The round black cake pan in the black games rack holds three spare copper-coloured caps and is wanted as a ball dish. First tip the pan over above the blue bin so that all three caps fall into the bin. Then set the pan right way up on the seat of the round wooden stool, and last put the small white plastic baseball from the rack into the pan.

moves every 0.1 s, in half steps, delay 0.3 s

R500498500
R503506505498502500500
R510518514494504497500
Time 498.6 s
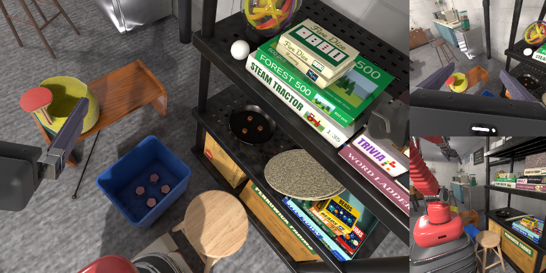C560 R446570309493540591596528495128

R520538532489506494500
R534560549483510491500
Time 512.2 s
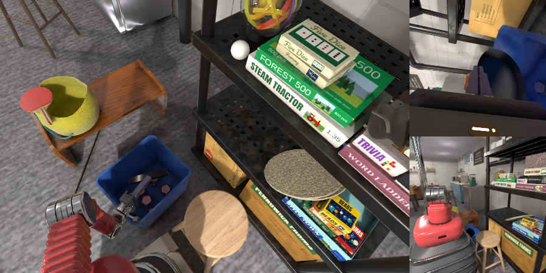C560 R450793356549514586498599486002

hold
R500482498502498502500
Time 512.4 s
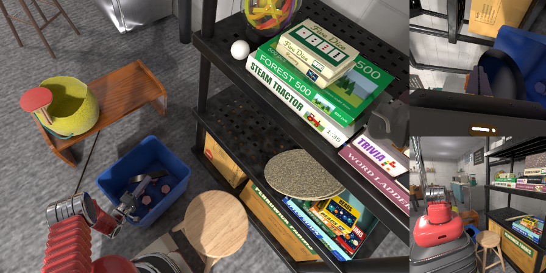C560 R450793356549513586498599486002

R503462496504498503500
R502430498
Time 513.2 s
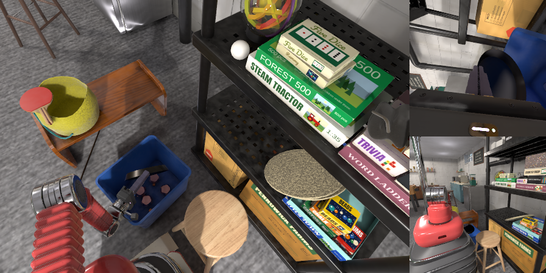C560 R450771358547517587498598482002

R498396544469496490500
R508394522467496490500
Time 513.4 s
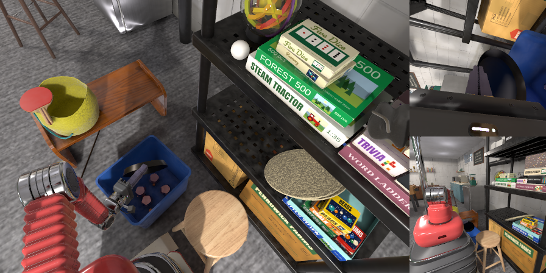C560 R449760362547524585500596474002

R522398492465498489500
R539410456468498488500
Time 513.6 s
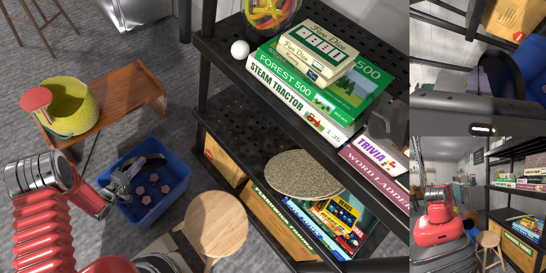C560 R449750367546531583504593463002

R549428432468500488500
R561452414467500490500
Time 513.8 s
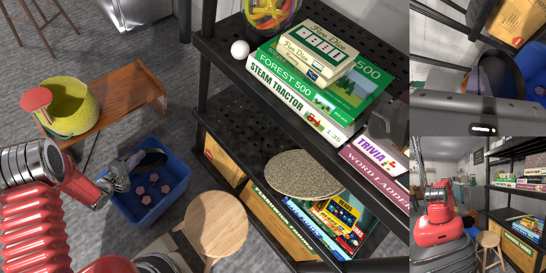C560 R450740367546540579507587452002

R568472411467500490500
R572488420466500487500
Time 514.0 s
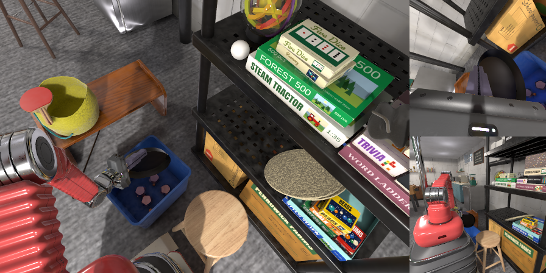C560 R455733360548547574511581442002

R567498437464496485500
R562502453464494487500
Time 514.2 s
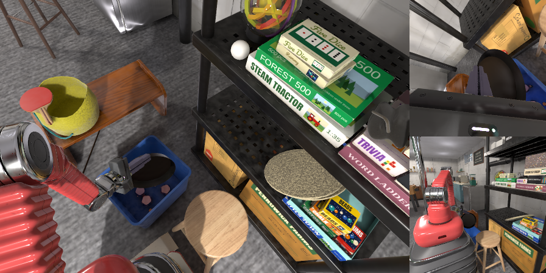C560 R462729351549554569514573433002

R560506460464492487500
R560506464464488485500
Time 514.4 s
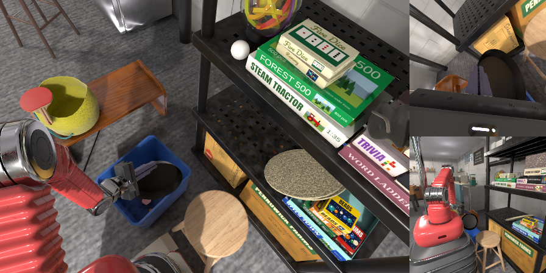C560 R469729345551560562519563424002

R557506466464486485500
R557510466466484486500
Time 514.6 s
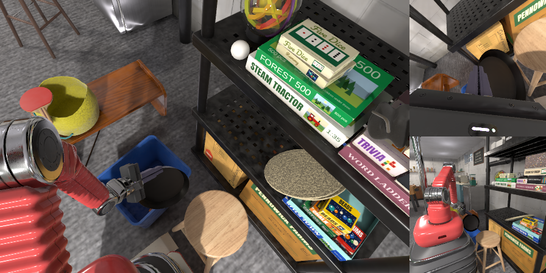C560 R475730341552565556523552418002

R555514468466482484500
R555522468469482482500
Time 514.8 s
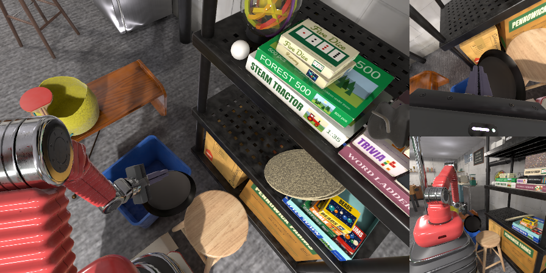C560 R481731337553569550530540413002

R553530467469482482500
R553540467469482482500
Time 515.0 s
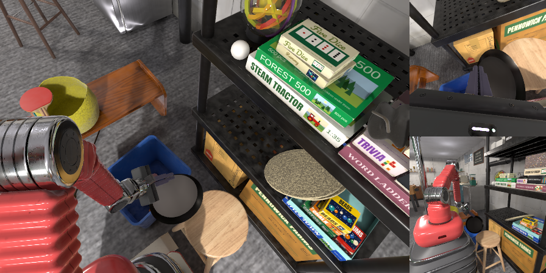C560 R486732334553571545538528412002

R553548467469480480500
R553554469471480480500
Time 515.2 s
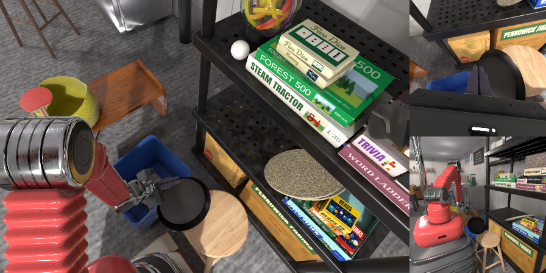C560 R492736331555573541545516412002

R552556471471480478500
R546560474472480476500
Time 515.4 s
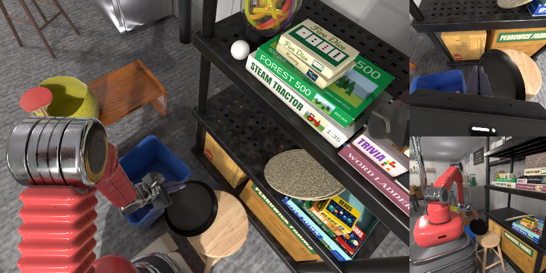C560 R497741328557573537552503414002

R541562477474480477500
R537564478474480475500
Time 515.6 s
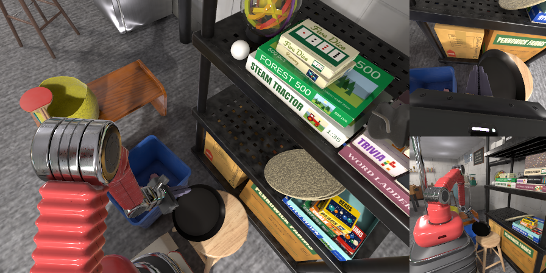C560 R502747325560572535558491419002

R532562482476482475500
R525564484480486478500
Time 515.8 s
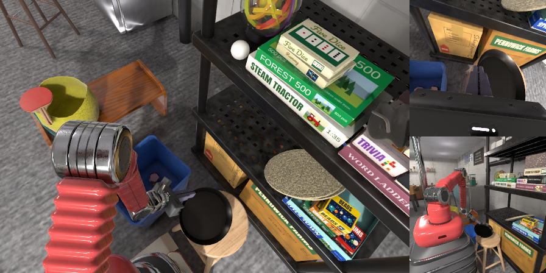C560 R507753322563570533562479425002

R520562490485490483500
R512550492
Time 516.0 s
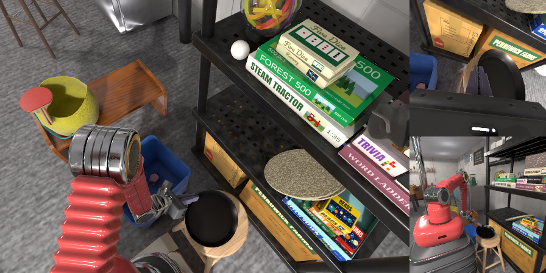C560 R510760321567567531565467431002

R505536495
R500520498498500500500
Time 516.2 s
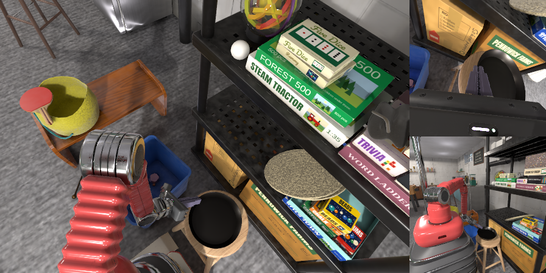C560 R513767319570565530565460436002

R500512498
hold
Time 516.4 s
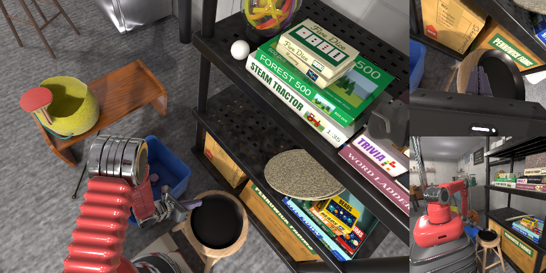C560 R513771319570564531565459436002

hold
hold
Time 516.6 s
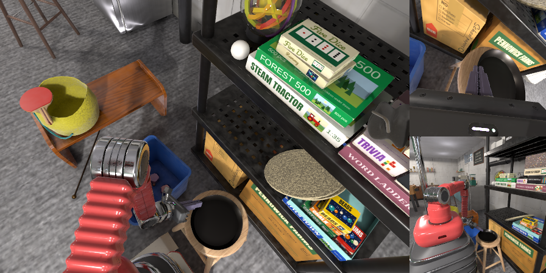C560 R513773319570564530565458437002

R500500500498500498500
R500504500
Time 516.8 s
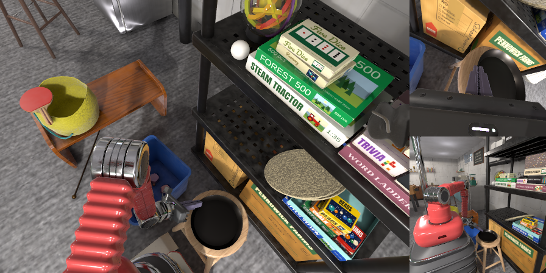C560 R513773319570564530565458437002

R500508500497500495500
R500508500499500496500
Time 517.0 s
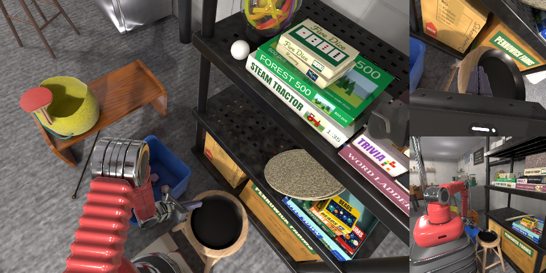C560 R513773319571564530565458437002

R500508500499500496500
R500496500500500500500
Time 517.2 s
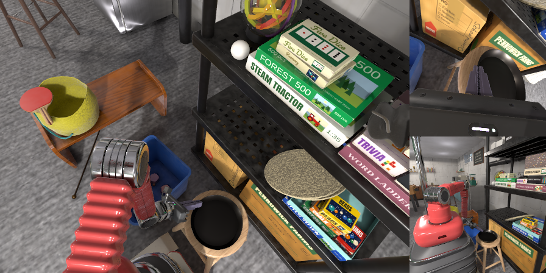C560 R513774319572563529564456437002

hold
hold
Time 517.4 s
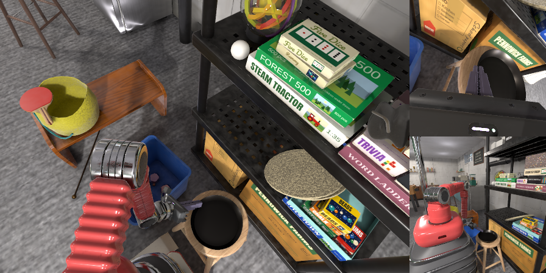C560 R513774319573562529564455438002

hold
hold
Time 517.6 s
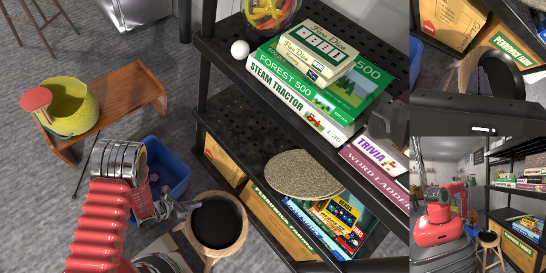C560 R514774319572563529564456437002

hold
R498496500498500498521
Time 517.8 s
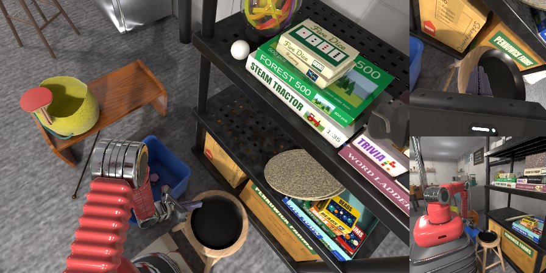C560 R514774319572563529564455437002

R498494500
hold
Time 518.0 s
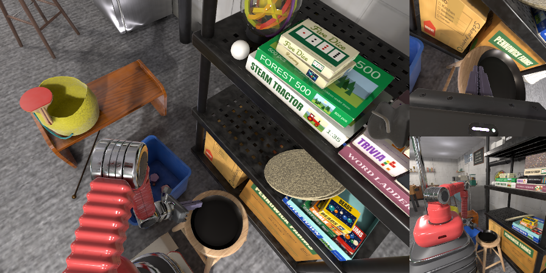C560 R514774319572563529564455437002

R500496498500500500500
hold
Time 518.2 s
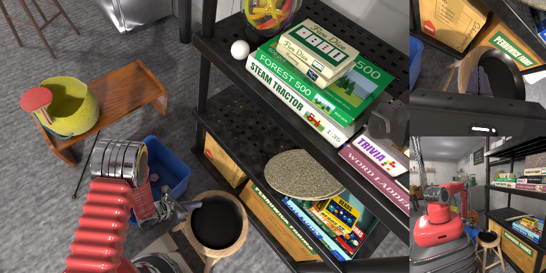C560 R513774319572563529564455438004

hold
hold
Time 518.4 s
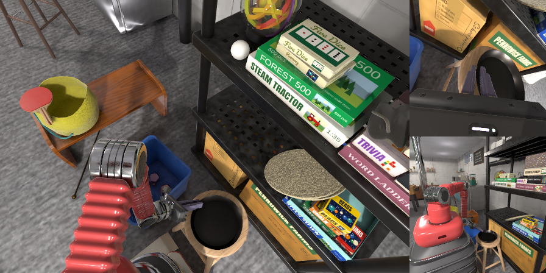C560 R513774319573563529564455438022

hold
hold
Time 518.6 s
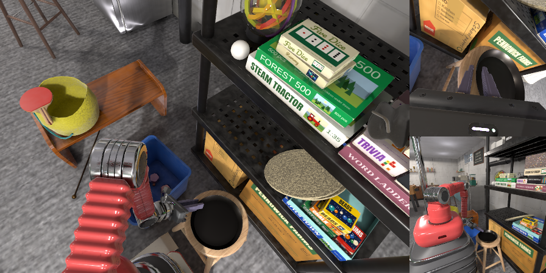C560 R513774319572563529564455438023

R497490504
R495482507
R488468512
R483454517
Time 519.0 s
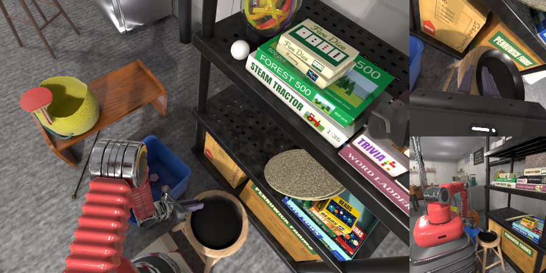C560 R513774319572563529564455438023

R479436527
R479422535502500500500
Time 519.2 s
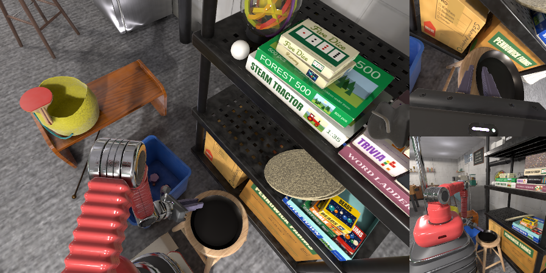C560 R513772320572563529564455438023

R486406542504500501500
R497396546504502501500
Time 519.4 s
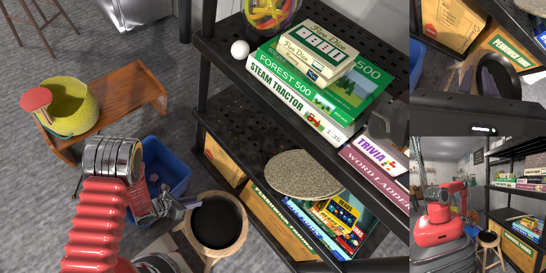C560 R511767322572563529564455438023

R505390552504502501500
R506390554506502501503
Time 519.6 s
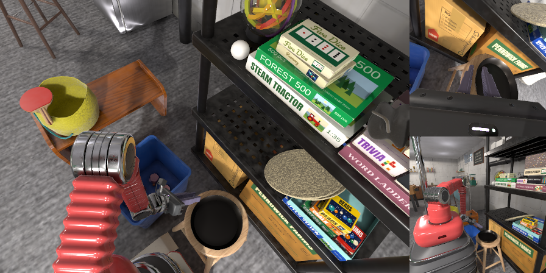C560 R509759325572563529564456437023

R507390552506502501500
R505392552506502501508
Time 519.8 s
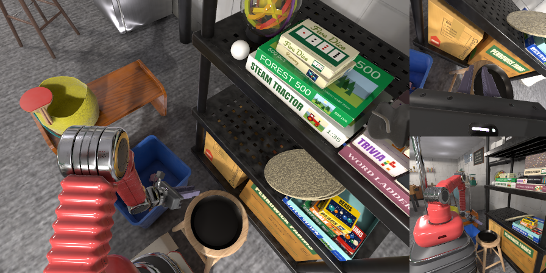C560 R509748330572562530564457436023

R507390552506502501500
R506390554506500501512
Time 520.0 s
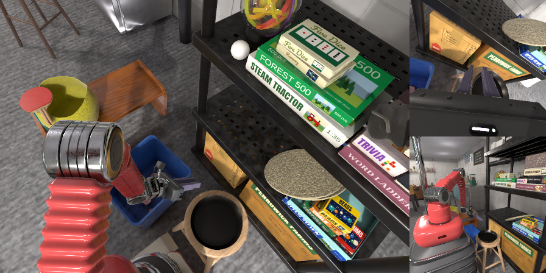C560 R509737336572562531564459435023

R507390552506500499500
R505392552506502501510
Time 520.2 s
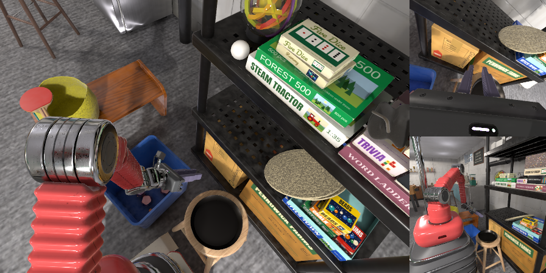C560 R509727341572562532564460434031

R507390552506502501500
R506390554506502501510
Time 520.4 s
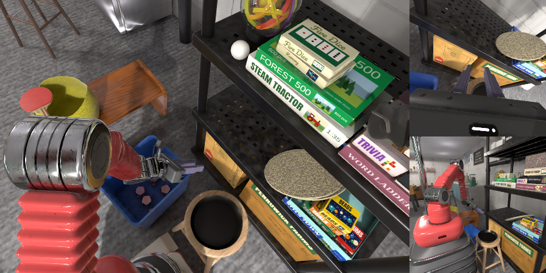C560 R510716347571562533564462433039

R507392552506500501500
R504390554506502501509
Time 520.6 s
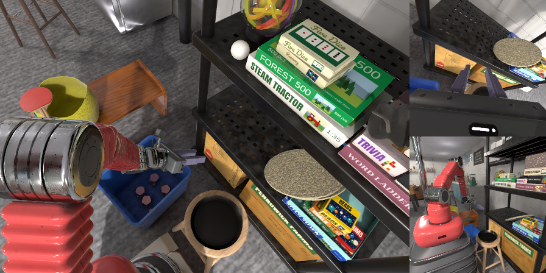C560 R511705352571561534564464432049

R507390552506502501500
R505392552506500501506
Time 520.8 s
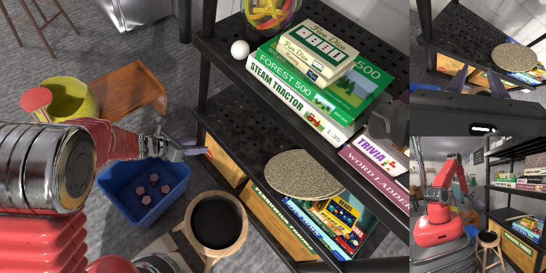C560 R511694357571561535563465431057

R505392552506500501500
R504390554508500501500
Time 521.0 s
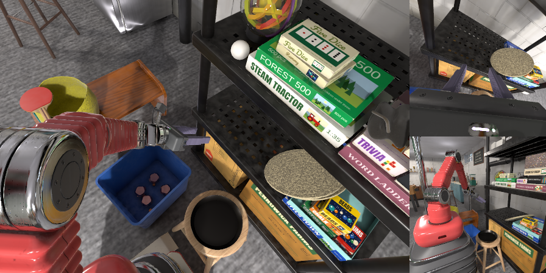C560 R512683363571561535563467430066

R506390554508502501500
R508390552508502501500
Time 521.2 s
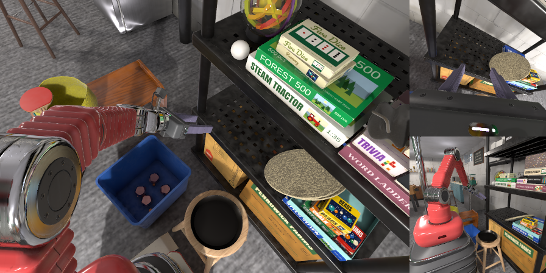C560 R513673368571560537564469430072

R512392553509502504500
R519392552513502505503
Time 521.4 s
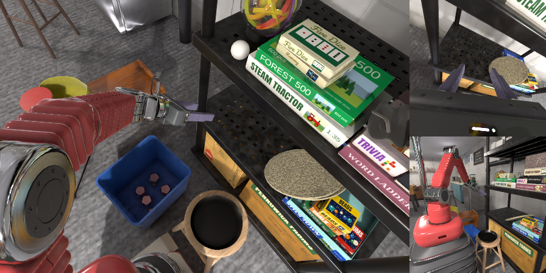C560 R513662374570560538564471428072

R529396554517502507500
R534398555521502508500
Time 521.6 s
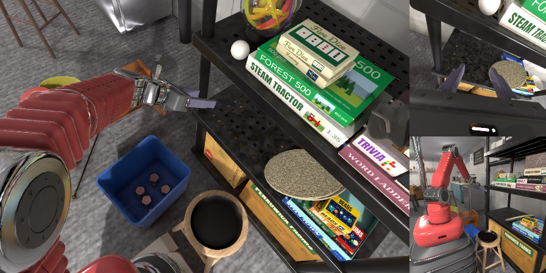C560 R514651379570560539563473427072

R539406554525502509500
R540418548526504511503
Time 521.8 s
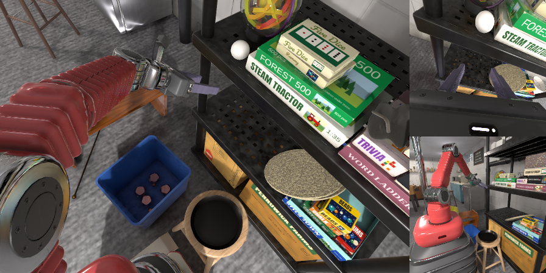C560 R516641384569559541563478425072

R534440537521502508500
R524460523515502507500
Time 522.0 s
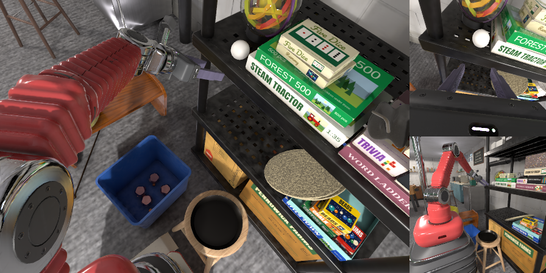C560 R520631390568558545563486424075

R510482510
R504492503504500501500
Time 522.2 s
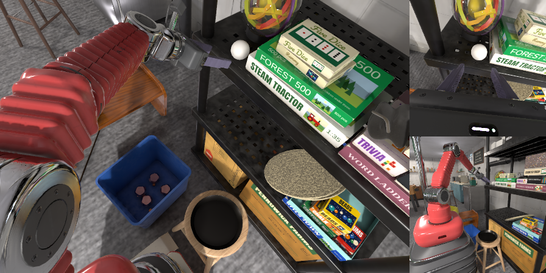C560 R524623395566557549562495422075

hold
hold
